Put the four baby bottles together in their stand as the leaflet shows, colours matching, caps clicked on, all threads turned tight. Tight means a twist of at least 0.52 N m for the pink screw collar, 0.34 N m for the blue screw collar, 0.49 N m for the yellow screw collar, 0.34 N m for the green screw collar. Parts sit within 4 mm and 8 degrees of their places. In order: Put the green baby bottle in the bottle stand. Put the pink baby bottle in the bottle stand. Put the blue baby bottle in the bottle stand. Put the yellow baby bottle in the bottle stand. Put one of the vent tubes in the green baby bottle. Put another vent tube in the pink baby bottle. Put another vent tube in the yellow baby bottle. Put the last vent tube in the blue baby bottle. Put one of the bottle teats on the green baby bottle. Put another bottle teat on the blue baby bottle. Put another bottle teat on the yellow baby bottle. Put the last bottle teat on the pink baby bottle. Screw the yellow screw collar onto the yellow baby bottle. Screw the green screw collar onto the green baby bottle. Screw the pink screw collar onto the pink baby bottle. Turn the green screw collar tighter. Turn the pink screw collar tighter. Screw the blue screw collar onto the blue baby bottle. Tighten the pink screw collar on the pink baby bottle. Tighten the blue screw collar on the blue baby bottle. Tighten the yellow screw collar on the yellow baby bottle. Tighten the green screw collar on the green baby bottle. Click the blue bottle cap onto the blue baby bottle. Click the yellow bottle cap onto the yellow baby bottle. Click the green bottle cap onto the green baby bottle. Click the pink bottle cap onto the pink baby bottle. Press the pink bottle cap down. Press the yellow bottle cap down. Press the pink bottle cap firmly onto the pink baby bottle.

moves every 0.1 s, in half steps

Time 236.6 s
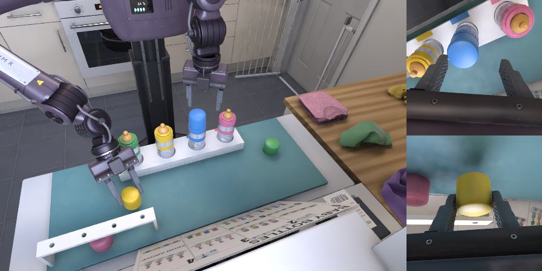C548 R460650323540580455575500566047e368553365 L508616378500600500599500485070e563524422

R530430569500454500500 L592500506e532478553
R532428576500450500500 L598506508e537494552
R532428576500448500500 L598518508e538510547
R530428575500448500500 L596526505e534520539
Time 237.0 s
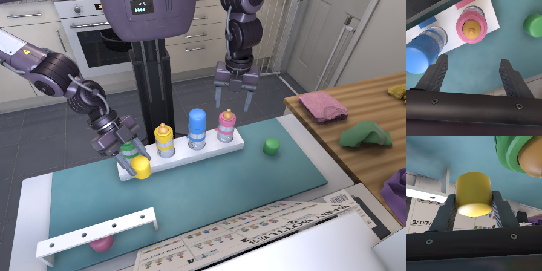C548 R467635339554579472546501589047e361547370 L529618379500600500599500485070e571522434

R528430575502448501500 L590536505e532532532
R528432577502448501500 L584548506
R527436579500450500500 L577558506
R528448581500452500500 L574564505
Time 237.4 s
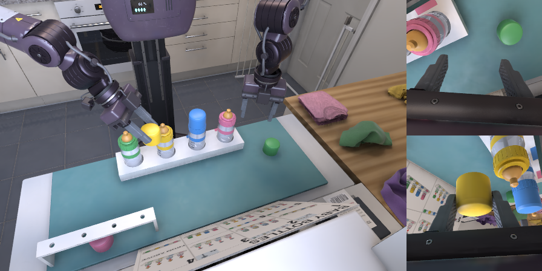C548 R473620355561579494509501600047e360542372 L547629379500600500599500485070e578530441

R525466570502462501500 L572568504
R518486551502478501500e520484487 L572570504e519556512
R511500532500490500500 L561564505
R504506516 L542554506
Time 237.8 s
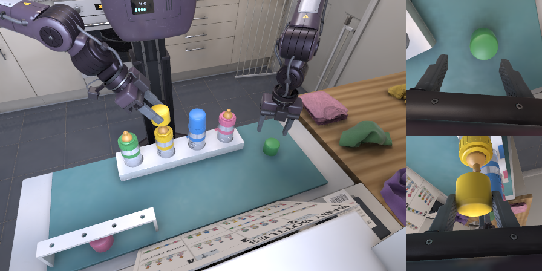C548 R477616367560580506489500599047e363539369 L563644380500600500599500485070e581540443

R500508508500498500500 L520538502e503532497
R496510505 L508524502e501526496
R497508503 L501514502e499514496
Le498508493
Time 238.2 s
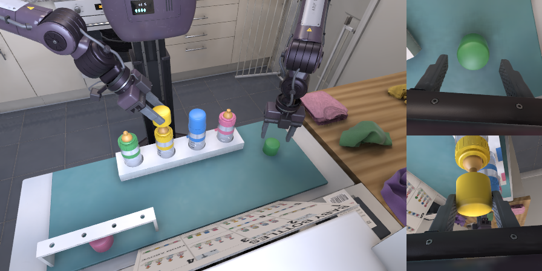C548 R477618368560580507488500599047e364540369 L566651381500600500599500485070e582545444

hold
L499498502
hold
hold
hold
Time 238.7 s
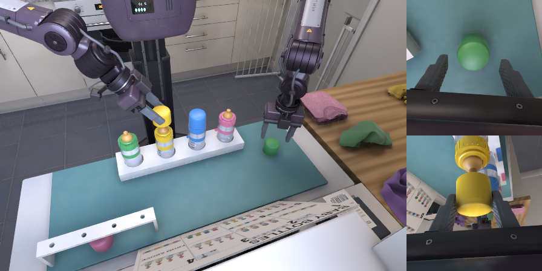C548 R477618368560580507488500599047e364540369 L566651381500600500599500485070e582545444

L496498501
hold
hold
hold
R499506502 L498510501
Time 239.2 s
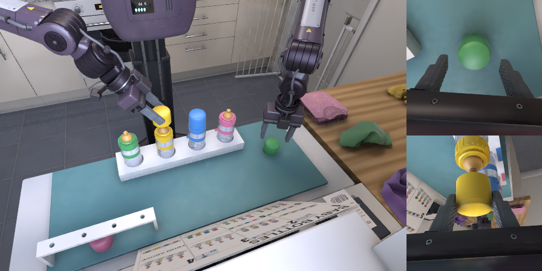C548 R477618368560580507488500599047e364540369 L566651380500600500599500485070e582545443

R501514504 L498526501
R501526504 L499542502
R499534502 L502546501
R499534502 L499536502
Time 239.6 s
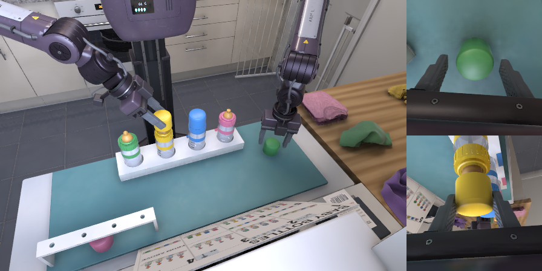C548 R478623368560580507488500599048e365542368 L566659380500600500599500485070e581549441

R499530502 L499522502
R497522503 L499508502
R498514501
R498518501
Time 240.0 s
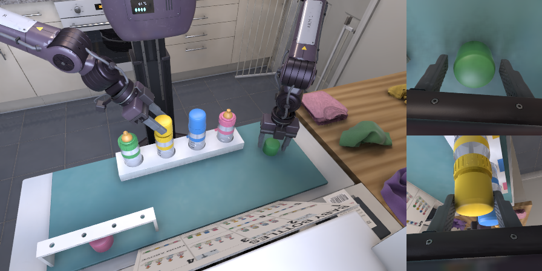C548 R478627368560579507488500599050e366544367 L566662380500600500599500485070e581551440

R498522501
R496526501
R496526501 L498500499
hold
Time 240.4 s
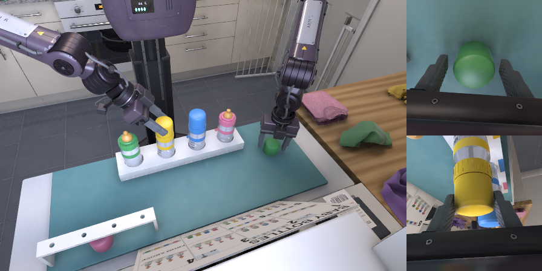C548 R478629368562578507488500599051e366545367 L566662380500600500599500485070e581551440

hold
R494510500
R494502500
R497494503e510484495
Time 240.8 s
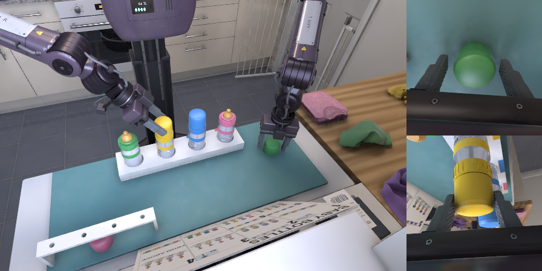C548 R478629368561579507488500599051e365545367 L566663380500600500599500485070e581551440

R497488503e509488496
Re505490497
hold
hold
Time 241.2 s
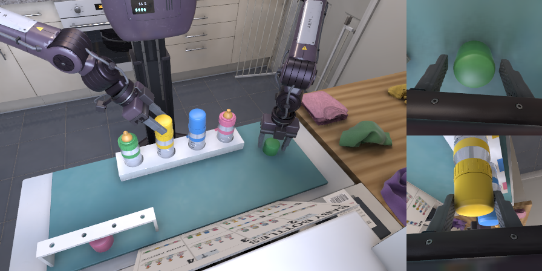C548 R478627368560579507488500599051e366543367 L566662380500600500599500485070e581550440

hold
R500502500
R502504501
R501504502
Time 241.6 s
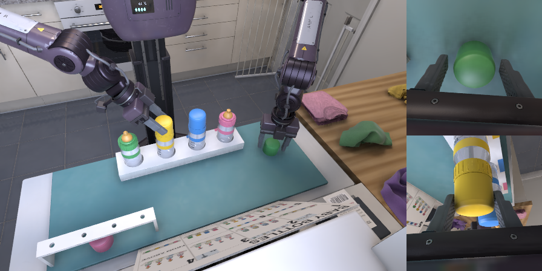C548 R478628368560580507488500599051e367543366 L566662380500600500599500485070e581550440

R499504502
R498504501
R497504503
hold
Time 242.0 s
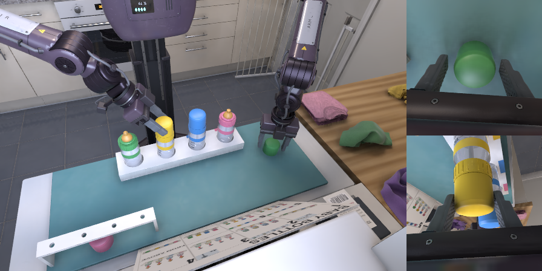C548 R478629368560580507488500599051e367543366 L566662380500600500599500485070e581550440

hold
R499504502
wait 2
R499502504
R499498504
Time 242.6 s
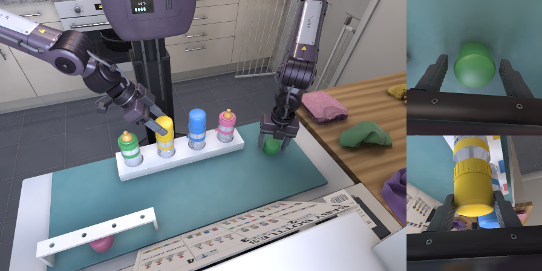C548 R478629368560580507488500599051e367543366 L566662380500600500599500485070e581551440

hold
R499500504
R499504504
R499506504
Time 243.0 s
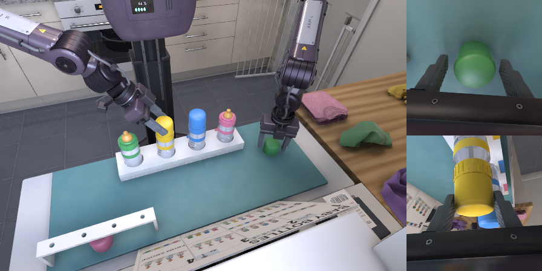C548 R478629368560580507488500599051e367543366 L566662380500600500599500485070e581550440

R499508504
hold
R499508502
hold
hold
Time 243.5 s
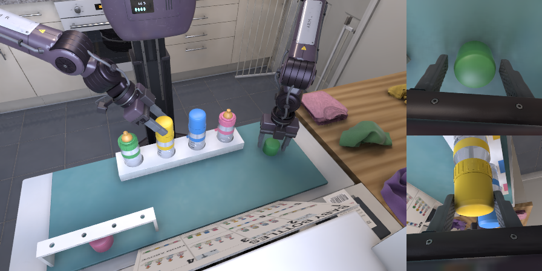C548 R478629368560580507488500599051e367543366 L566662380500600500599500485070e581551440

R499504504
R499500504
hold
R499502504
R499506504
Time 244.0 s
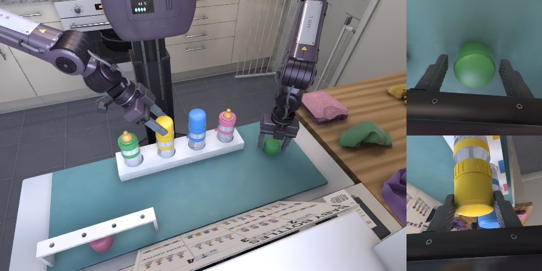C548 R478629368560580507488500599051e367543366 L566662380500600500599500485070e581551440

R499508504
R499510504
hold
hold
R499510502502500501513 L499500502500500500460
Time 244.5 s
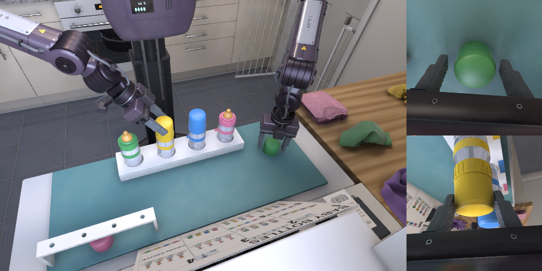C548 R478629368560579507488501599051e367544366 L566662380500600500599500485070e581551440

L499498502500500500460
L499498502500500500460
L500498500500500500460
R501502502 L500500500500500500460
